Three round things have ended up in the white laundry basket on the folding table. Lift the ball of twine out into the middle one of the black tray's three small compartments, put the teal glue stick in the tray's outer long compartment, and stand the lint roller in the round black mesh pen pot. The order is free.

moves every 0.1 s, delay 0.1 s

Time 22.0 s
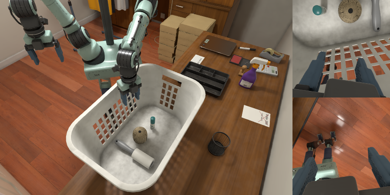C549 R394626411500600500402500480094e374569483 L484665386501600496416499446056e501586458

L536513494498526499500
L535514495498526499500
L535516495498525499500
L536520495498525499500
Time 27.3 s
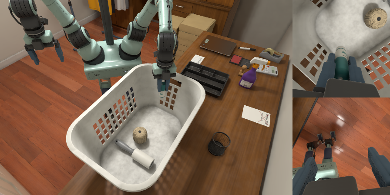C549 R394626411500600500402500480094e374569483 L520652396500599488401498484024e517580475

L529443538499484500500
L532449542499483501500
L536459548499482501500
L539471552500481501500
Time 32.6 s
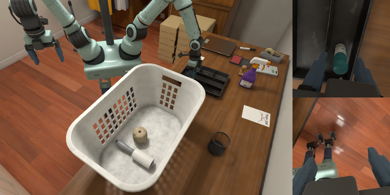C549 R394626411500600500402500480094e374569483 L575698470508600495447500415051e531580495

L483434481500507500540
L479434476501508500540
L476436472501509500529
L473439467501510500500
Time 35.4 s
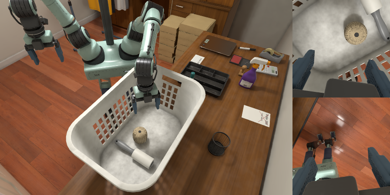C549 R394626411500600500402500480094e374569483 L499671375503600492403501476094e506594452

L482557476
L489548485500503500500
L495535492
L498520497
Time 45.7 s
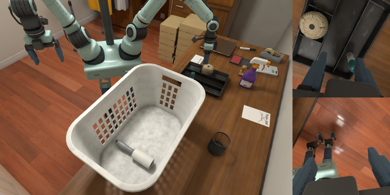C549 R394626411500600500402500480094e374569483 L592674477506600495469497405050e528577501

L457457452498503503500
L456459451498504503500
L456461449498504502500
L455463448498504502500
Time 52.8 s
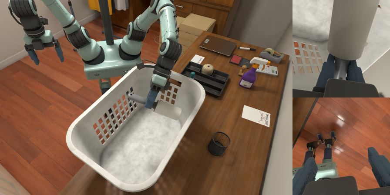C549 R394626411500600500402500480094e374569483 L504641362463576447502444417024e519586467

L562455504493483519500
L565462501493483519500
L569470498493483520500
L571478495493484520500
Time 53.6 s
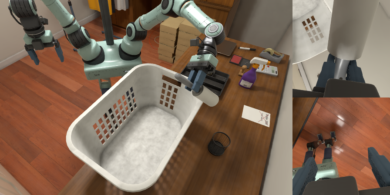C549 R394626411500600500402500480094e374569483 L544621361459550424553445435024e532592472

L566508486492484520500
L562512486492483520500
L555516486492483520500
L549518486491483520500
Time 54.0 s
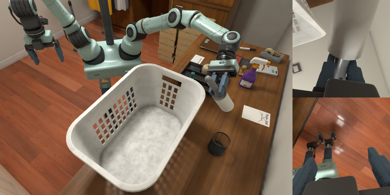C549 R394626411500600500402500480094e374569483 L565622357464536414574455450024e540606467

L543520487491483520500
L537522488491483520500
L531525489491483519500
L526529489491483519500
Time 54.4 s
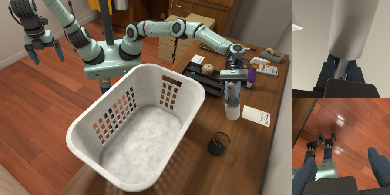C549 R394626411500600500402500480094e374569483 L579628353474520406590469468024e545617465

L522534490491483519500
L519541491492483519500
L515550492493484517500
L511556494494486514500
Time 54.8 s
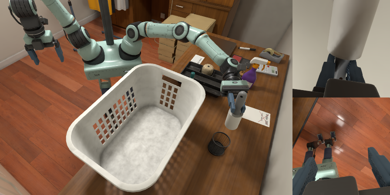C549 R394626411500600500402500480094e374569483 L587638350488507401598486488024e549622467

L506552496495491510500
L503541498497494506500
L501525499
hold
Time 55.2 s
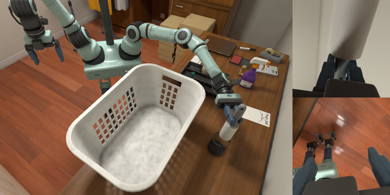C549 R394626411500600500402500480094e374569483 L589654348500500400600499500024e553632469

L500504500
hold
hold
hold
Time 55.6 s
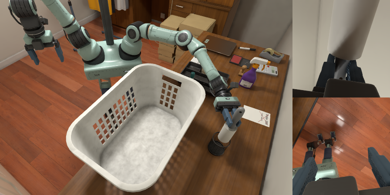C549 R394626411500600500402500480094e374569483 L590657348501500400600500501024e553634469

L500507501
L499515501
L500529502
L500541502
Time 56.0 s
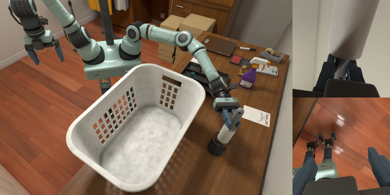C549 R394626411500600500402500480094e374569483 L589660348501500400600500501024e553635469

L500551502
L500556501
L500551500
L499543500
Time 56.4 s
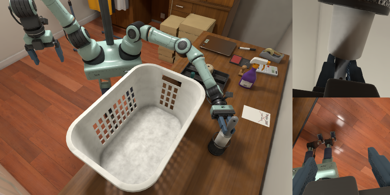C549 R394626411500600500402500480094e374569483 L590675349501500400600500501024e553645467

L499531500
L499521500
L500512500
L500506500
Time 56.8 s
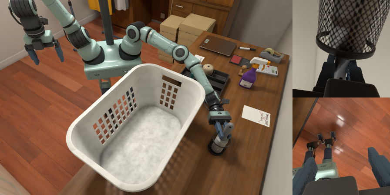C549 R394626411500600500402500480094e374569483 L589684349501500400600500501024e550654465

hold
hold
hold
L500501500500500500532
hold
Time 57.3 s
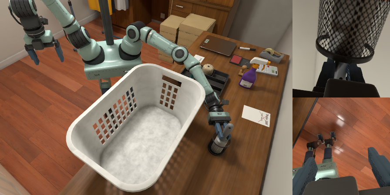C549 R394626411500600500402500480094e374569483 L589685349501500400600500501029e550656464

hold
hold
R503502499500499500500 L500500504
R508505498500496500500 L501499510
R518512496500491500500 L502498521
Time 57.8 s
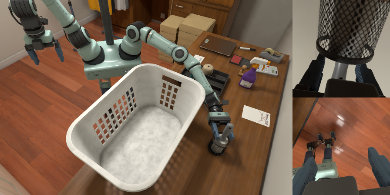C549 R394626411500600500402500480094e374569483 L589686349501500400600500501056e550656464

R529519494500486500500 L502495533
R539525492500481500500 L502492543
R546530490500478500500 L503488549
R549532489500475500500 L504484551
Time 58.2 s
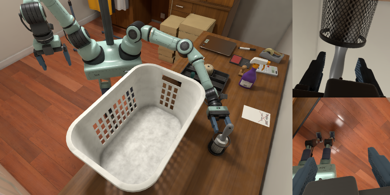C549 R403632409500600500406500465094e376569479 L590684359502500400600500502056e556650474

R550534489500475500500 L505482552
R552534489500474500500 L506479550e514470547
R552535489500474500500 L507478549
R554536488500474499500 L507479543
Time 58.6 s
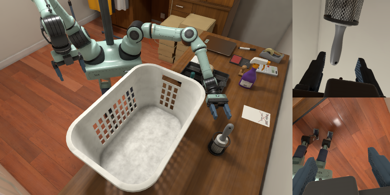C549 R418642405499600500419500442094e381570470 L592679375502500400600500502056e563640489

R555537486500475499500 L506483534
R556536483500477499500 L504488523
R556533480499481500500
R549527480499487500500
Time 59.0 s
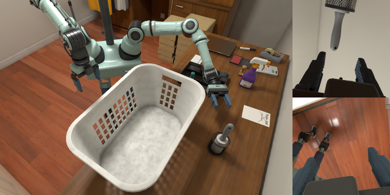C549 R435653401500600501437500422094e388574458 L594673385502500400600500502056e564633499

R540520482499492500500
R526513487
R514507492500498499500
hold
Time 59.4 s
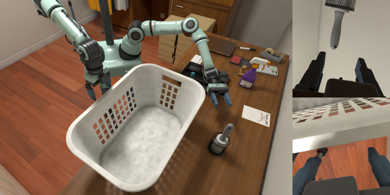C549 R447660395499600500445500417094e397579447 L594673386501500400600500501056e564632500

hold
hold
hold
R504500498
R509500495
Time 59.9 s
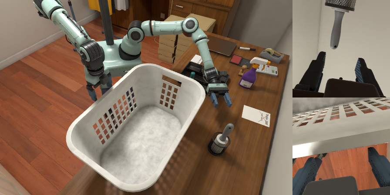C549 R448660395500600500445500416094e398580446 L594673386501500400600500501056e564632500

R515500491
R519500488
R521500487
R522500486
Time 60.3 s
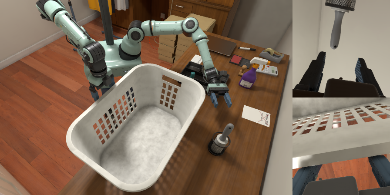C549 R452660392500600500445500416094e401581444 L594673386501500400600500501056e564632500

R524500486
R524500485 L501500500
R522501487
R518501489
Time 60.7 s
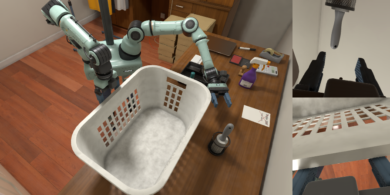C549 R459660388500600500445500417094e407585440 L594673386501500400600500501056e564632500

R512501493
hold
hold
hold
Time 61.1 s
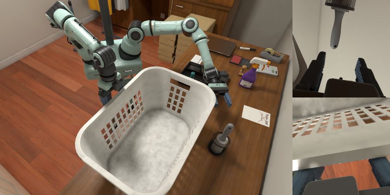C549 R463660386500600500445500417094e411588438 L594673386501500400600500501056e564632500

hold
R495499503
R487497508
R476489515
R467480522
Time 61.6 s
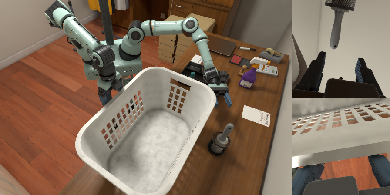C549 R461660387500600500445500416094e410587439 L594673386501500400600500501056e564632500

R463470524
R465464524
R471466519
R480472514
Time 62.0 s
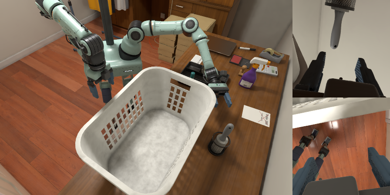C549 R450651394501600500445500416094e400580446 L594673386501500400600500501056e564632500

R488482508
hold
hold
hold
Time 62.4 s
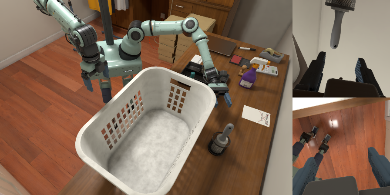C549 R446645397500600500445500416094e396576451 L594673386501500400600500501056e564632500

hold
R500500500
hold
hold
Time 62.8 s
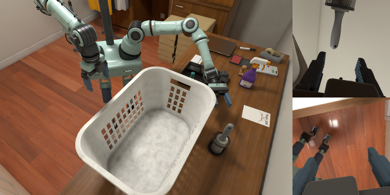C549 R446645397500600500445500416094e396576451 L594673386501500400600500501056e564632500

hold
hold
hold
hold
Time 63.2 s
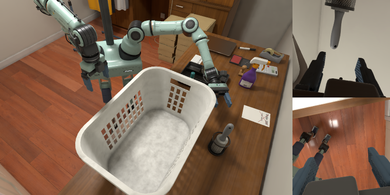C549 R446645397500600500445500416094e396576451 L594673386501500400600500501056e564632500

done
